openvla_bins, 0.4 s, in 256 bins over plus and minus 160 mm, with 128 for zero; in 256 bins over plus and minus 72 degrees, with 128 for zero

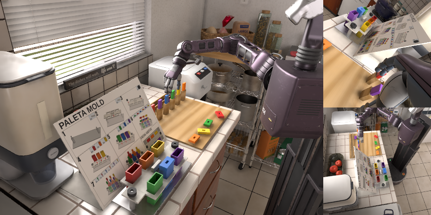R 56 -80 1143, -4 88 47, -59 36 -72, 68, tips 12 -1 104, 20 80 105, 5 80 105, -8 34 55, -18 33 50. Base. Camera 643, 3 -88 -48

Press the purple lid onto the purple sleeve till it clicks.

135 94 198 128 130 129 215 128 128 128 128 128 128 128 128 128 128 128 128 128 128 128 128 128 128
